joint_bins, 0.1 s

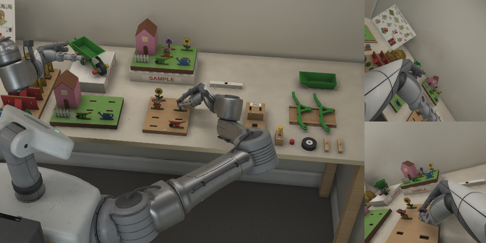R joints 76 57 -102 78 28 19 127, 783 -154 64, -6 83 -56, 99 10 3, 4, tips 16 36 134, 17 65 136, 7 47 80, -11 44 72. L joints 75 63 -28 133 -130 98 -18, 575 129 375, 72 -66 -21, -60 -74 30, 104, tips 9 10 133, 25 -112 135, 6 -113 135, -11 -113 131. Torso joints 575. Base. Camera -623 -565 1358, 70 20 -69, 27 -96 -1

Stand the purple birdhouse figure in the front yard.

128 128 128 128 128 128 128 8 128 129 129 128 126 128 128 128 128 128 128 128 128 128 128 128 128 128 128 255 128 128 128 128 128 128 128 128 128 128 128 128 128 128 128 128
